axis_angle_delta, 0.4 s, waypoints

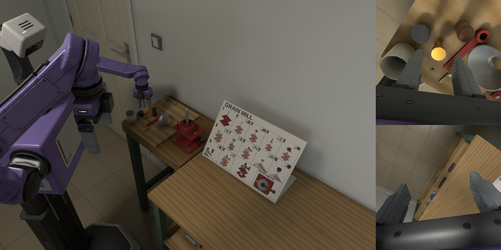R 354 -233 601, 0 0 -100, 0 100 0, 94. L 271 531 98, 0 0 -100, 98 -17 0, 46. Base. Camera 606 -742 1085, -6 75 -66, 100 7 -1

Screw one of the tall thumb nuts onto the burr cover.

right position: 0.0 0.0 0.0
left position: 0.0 0.0 -3.0; rotation: 0.06 -0.42 -0.91 0.2
base: 0.0 0.0 0.0
